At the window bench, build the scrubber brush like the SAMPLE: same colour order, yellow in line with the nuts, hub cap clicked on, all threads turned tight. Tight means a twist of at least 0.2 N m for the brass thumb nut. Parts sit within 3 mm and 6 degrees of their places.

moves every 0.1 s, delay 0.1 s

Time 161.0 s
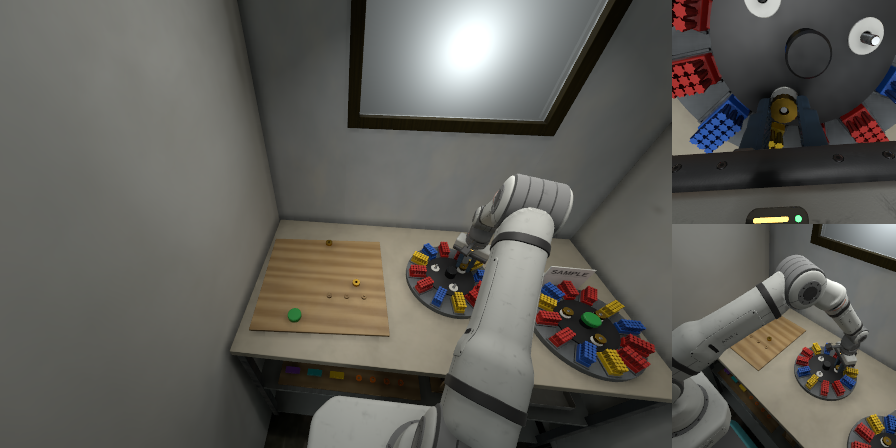C543 R616690399500600499425501566025e583571338

hold
hold
hold
hold
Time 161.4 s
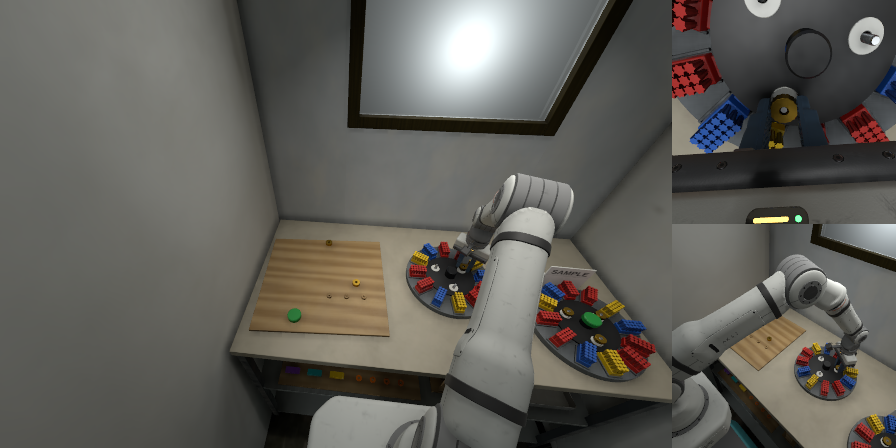C543 R616690399500600499425501566025e583570338

R501501501500525500500
R501501501500550499500
R501501500500560499500
R501501500500561499500
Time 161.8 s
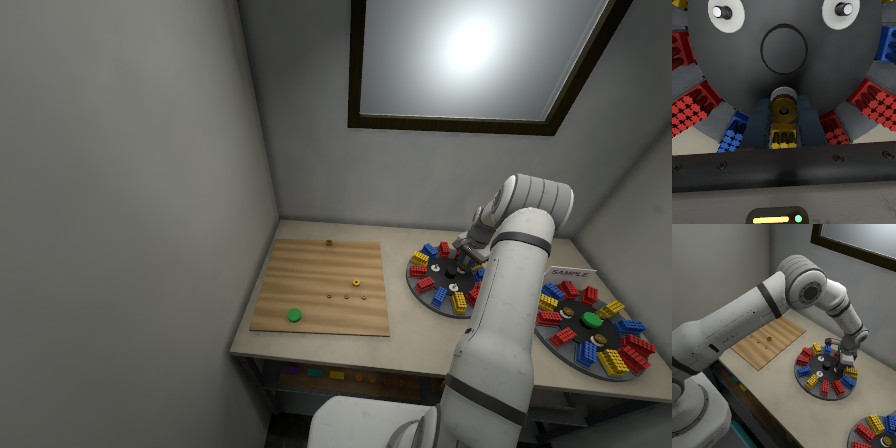C543 R616690399500600499461501592025e583570338

R501501500500562498500
R501501499500562498500
R501501499500562499500
R501501499499561499500
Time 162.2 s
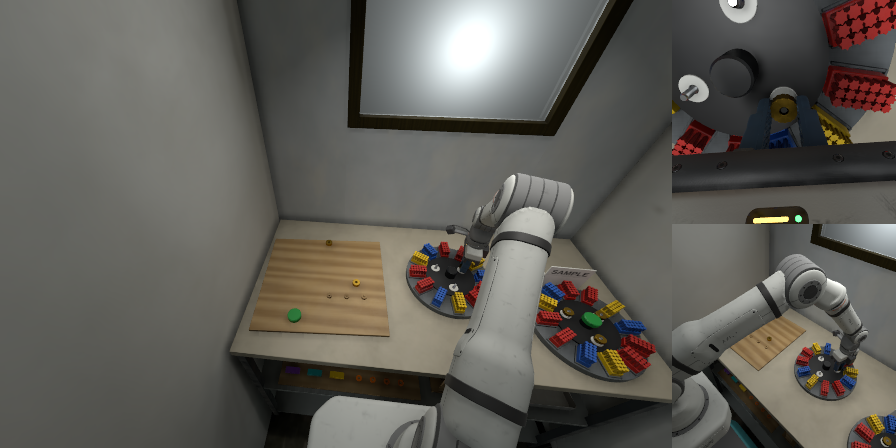C543 R616690399500600499548500588025e583570337

R501501498499561499500
R500501498500561499500
R500501498500562499500
R500501498499562499500
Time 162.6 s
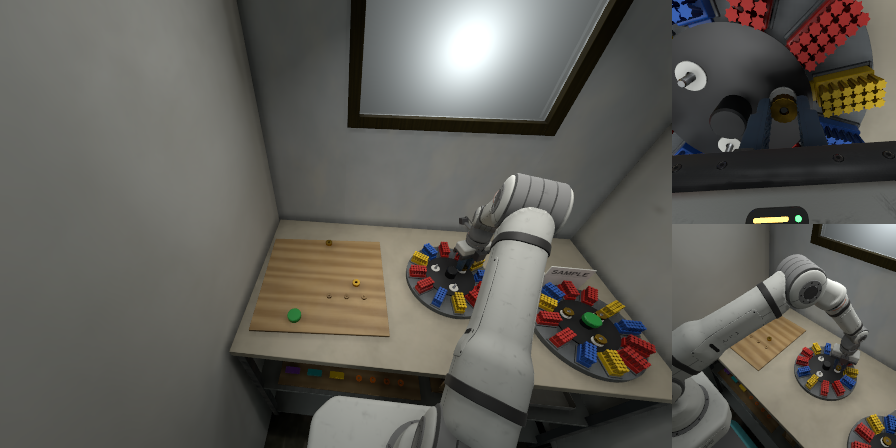C543 R616690399500600499599500517025e582570337

R499501498499561500500
R499501498499561499500
R499501498499562499500
R499501499500562499500
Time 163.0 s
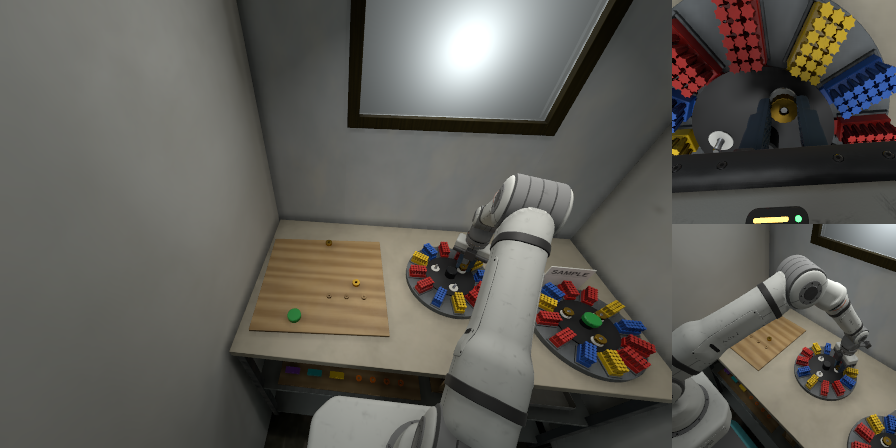C543 R616690399500600499575499433025e582570337

R498500499500561499500
R498500499499561500500
R498500499499561500500
R498500500500561500500
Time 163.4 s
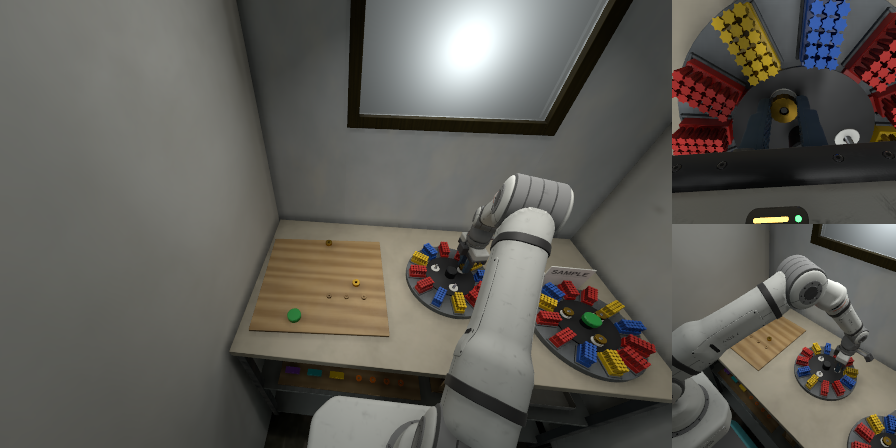C543 R615690399500600499494499400025e582570337

R498501500500561500500
R498501500499562499500
R499501501499562499500
R499501501500560500500
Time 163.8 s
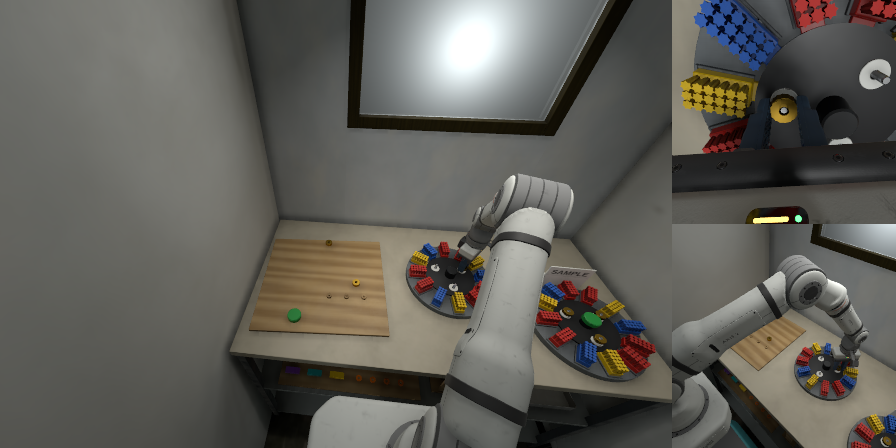C543 R616690399500600499418499442025e583570338

R499500501501556500500
R499501501500548499510
R499501501500529499500
R500500501500511500500
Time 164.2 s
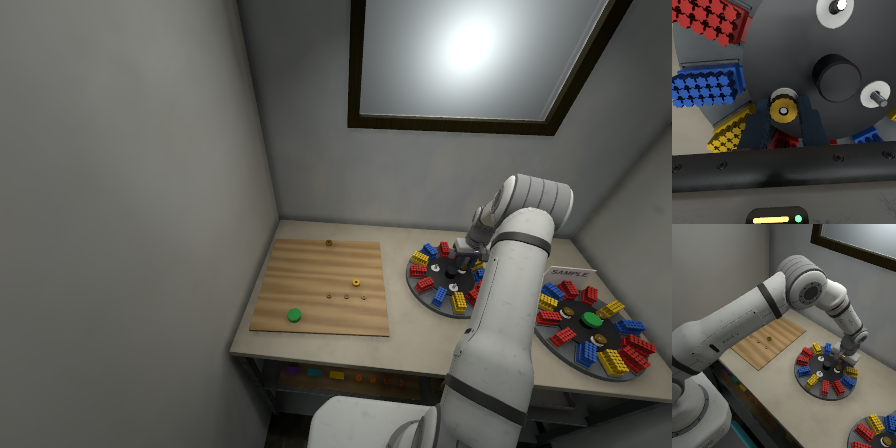C543 R615690399500600499401500513032e583570338

hold
hold
hold
R500500500500476500500
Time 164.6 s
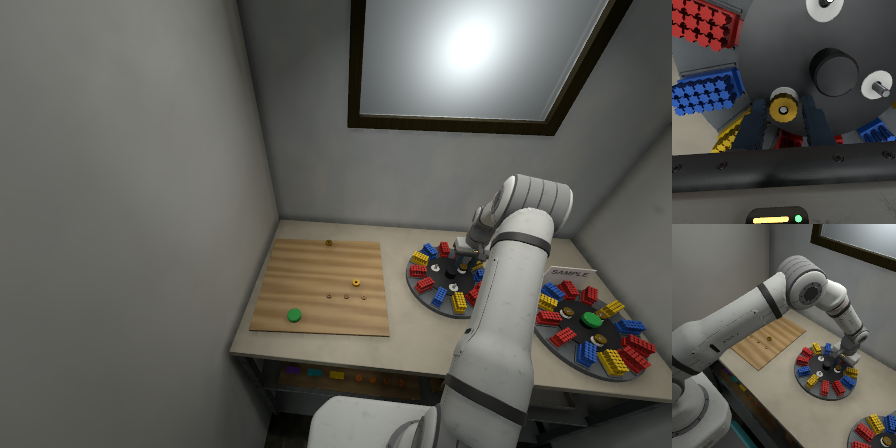C543 R616690399500600499402500517035e583571338

R500500500500451500500
R499500499501441501500
R499500499500440501500
R500499499500440501500
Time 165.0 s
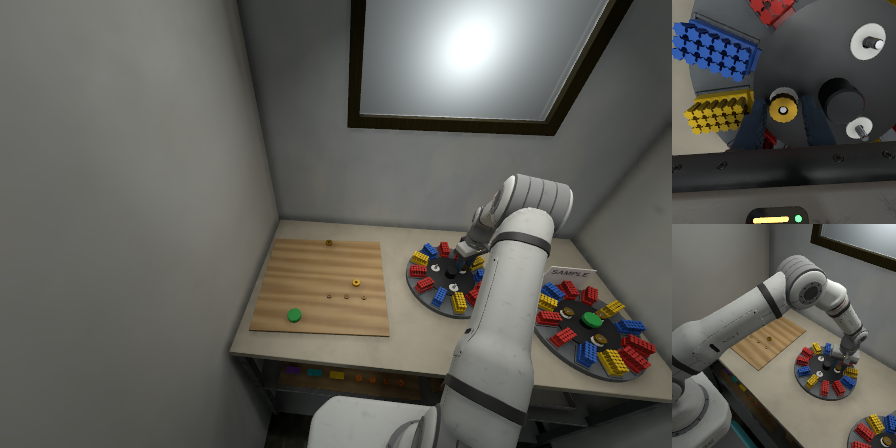C543 R615690399499600499412499452035e583571338

R500500500500440501500
R501500500500440501500
R500500500500440501500
R500499500500440501500
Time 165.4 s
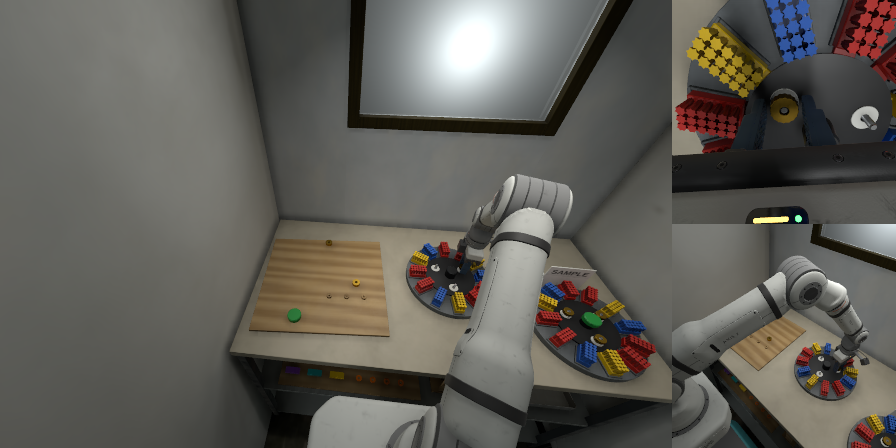C543 R616690399499600499481498402035e583571338

R500499500500440501500
R500500499500440501500
R500500499500440501500
R500500500501440501500
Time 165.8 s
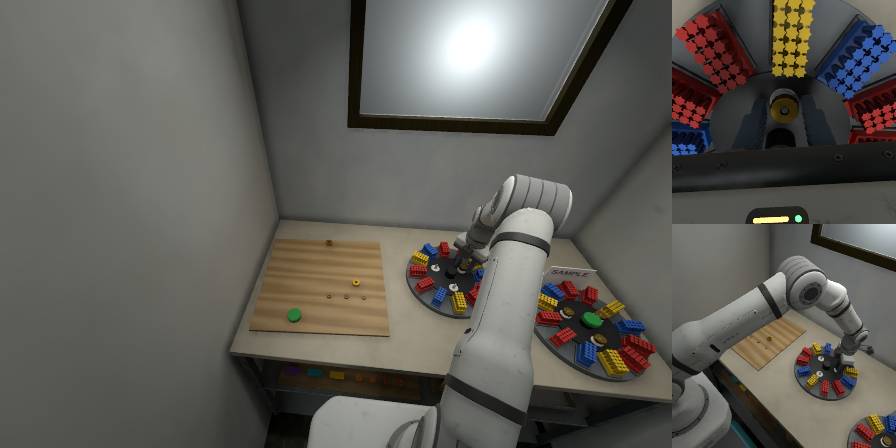C543 R615690399499600498564499423035e583571338

R500500500501440501500
R500500499500440500500
R500499500500440500500
R500499500500440501500
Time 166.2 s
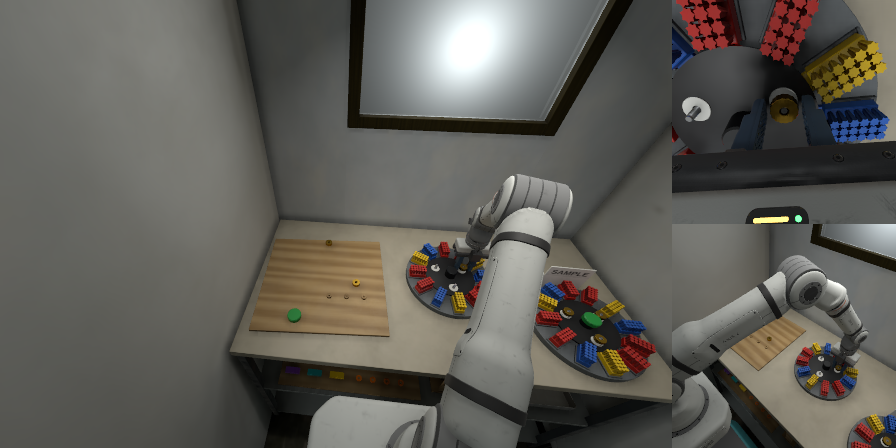C543 R615690399500600498600500501035e583571338

R500500500500440501500
R500500499500440500500
R500500500500440500500
R500499500500440501500
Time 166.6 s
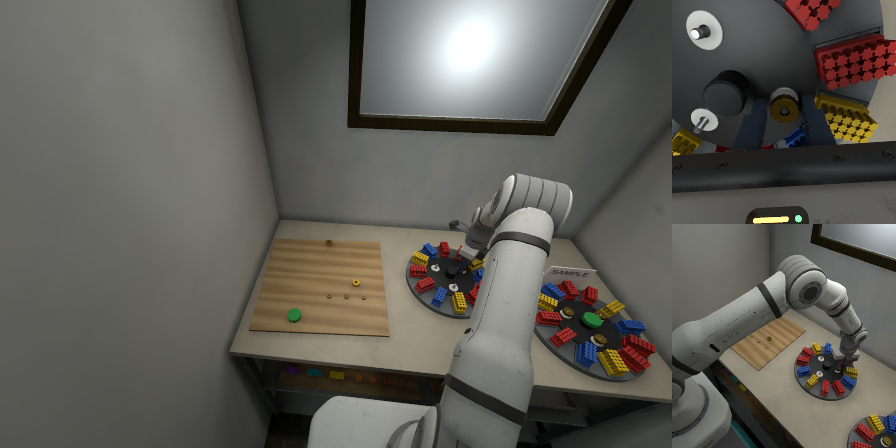C543 R615690399501600499563501578035e582571338

R500500500500440501500
R500500500500440501500
R500500500500442501500
R500500500501453501500
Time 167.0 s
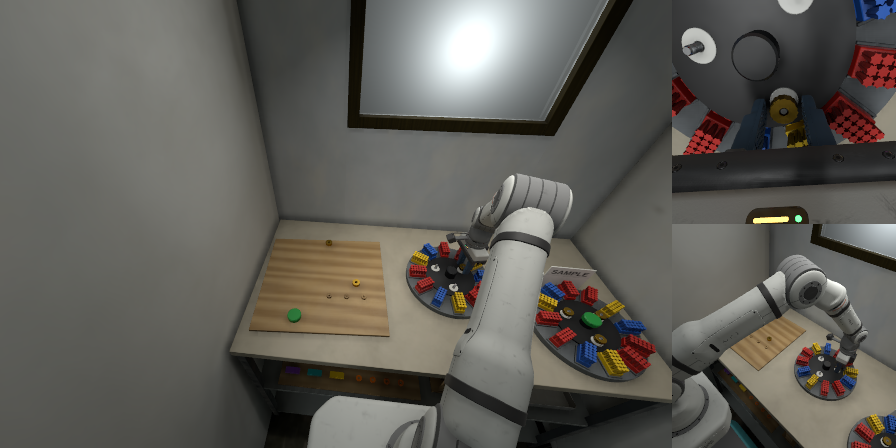C543 R615690399500600499480501598035e582570338

R500500499501468500485
R500499499500483500500
hold
hold
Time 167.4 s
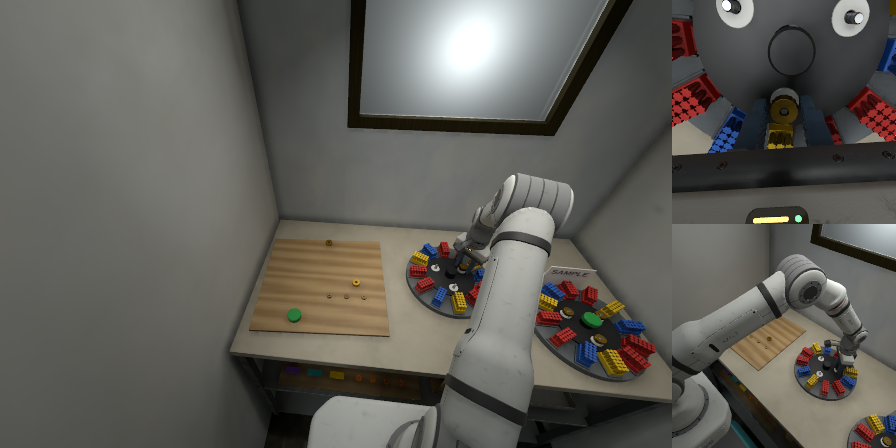C543 R616690399500600499442501582028e583570337

hold
hold
hold
R500500500500500500490
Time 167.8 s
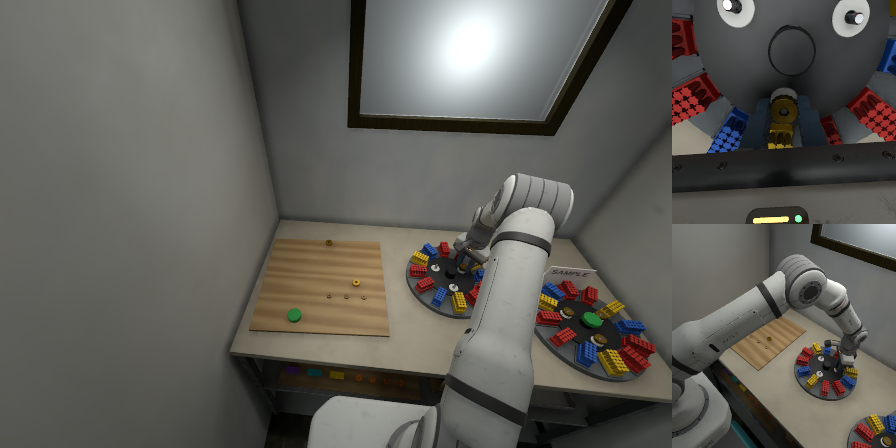C543 R616690399500600499443501582026e583570337

hold
hold
hold
hold
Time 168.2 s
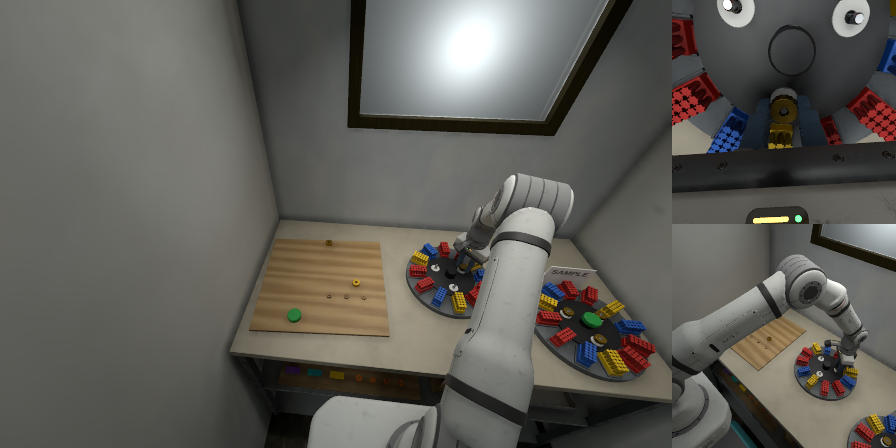C543 R616690399500600499442501582025e583570337

R500500500500525500500
R500500500500550499500
R500500500500560499500
R500500500500561499500
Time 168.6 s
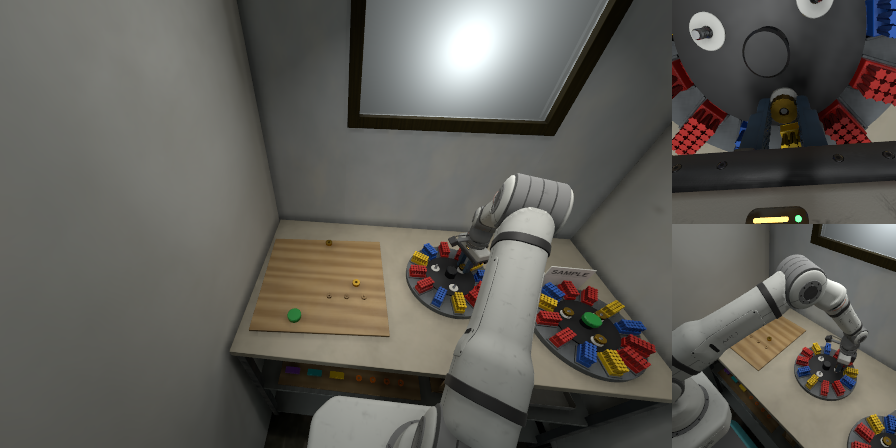C543 R615690399500600499485501599025e583570337

R500500500500561499500
R500500499499561499500
R500500499499561499500
R500500499499561499500
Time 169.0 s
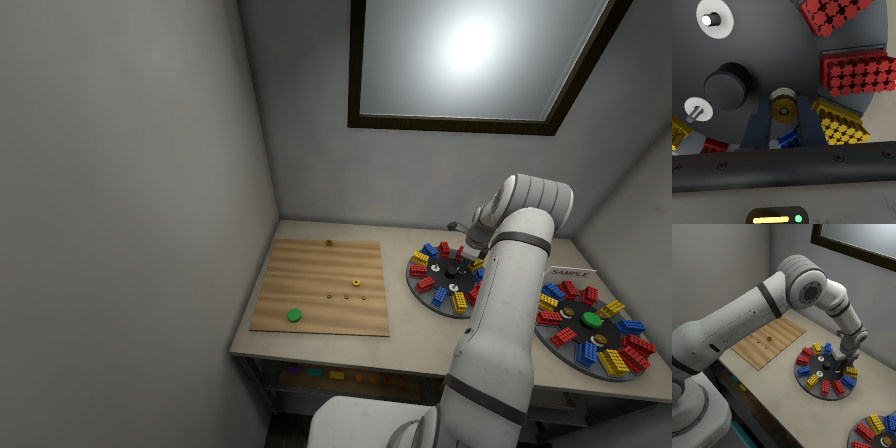C543 R616690399500600499568501573025e583570337

R500500499499561499500
R500500499499561499500
R500500499499561499500
R500500499500561499500
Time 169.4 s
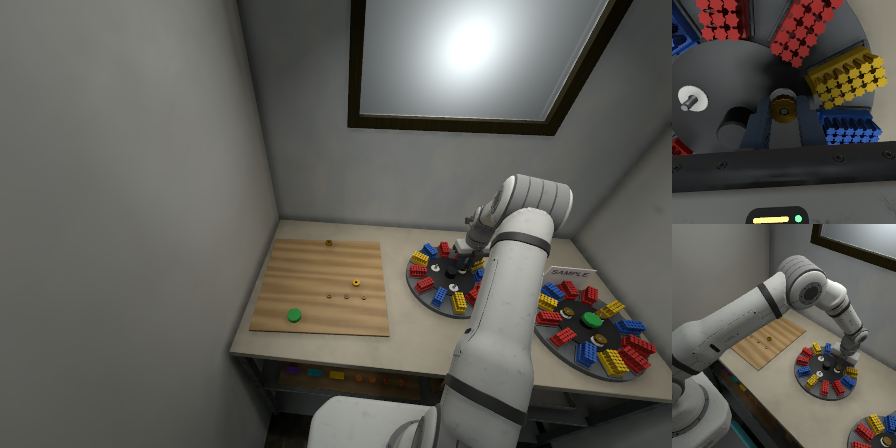C543 R616690399500600499600500492025e583571338

R500500499500561499500
R499500499499561499500
R499500499499561499500
R499500499499561499500
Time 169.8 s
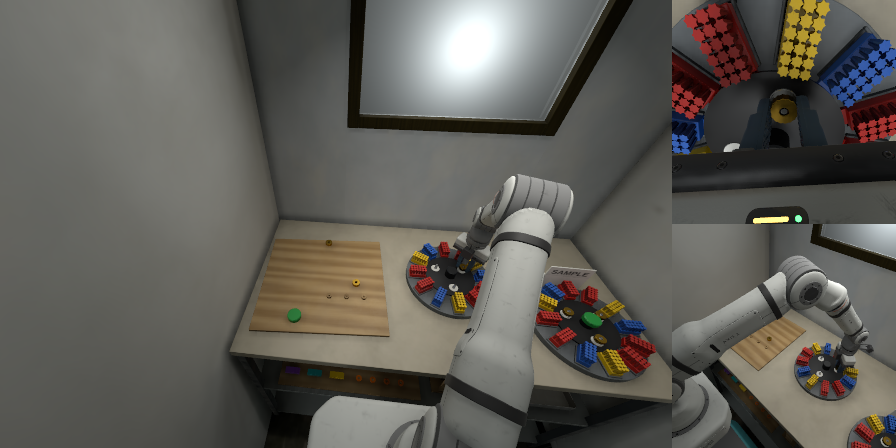C543 R616690399499600499556499417025e583571338

R499500499499561499500
R499500499499561499500
R499500499499561499500
R499500500499561499500
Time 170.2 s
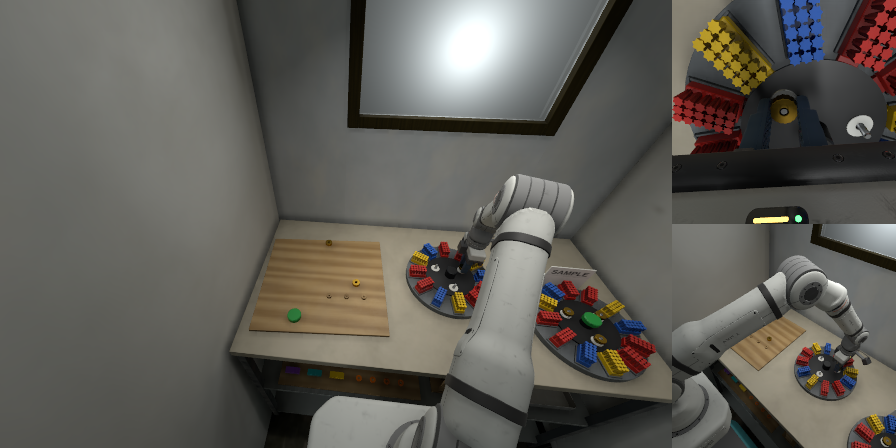C543 R616690399499600499471499404025e583571337

R499500500499561499500
R499500500500561499500
R499500500500561499500
R499500500500559499500
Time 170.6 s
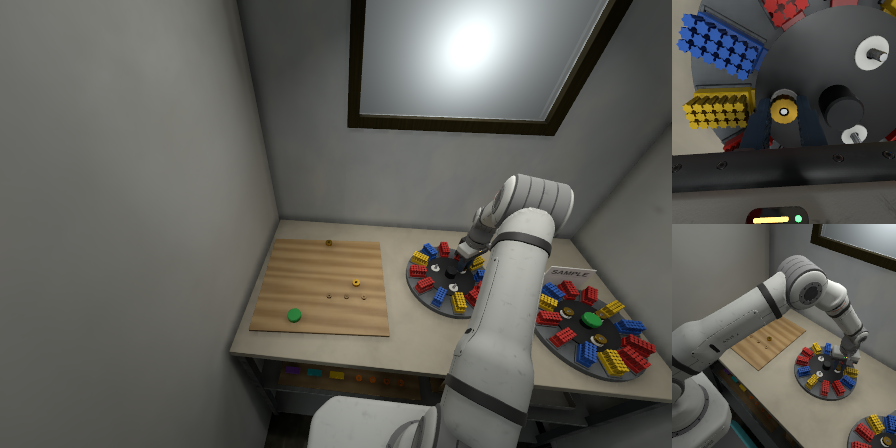C543 R616690399499600499407499463025e583571337

R500500500500547499500
R500500500500533500510
R500500500500518500500
hold
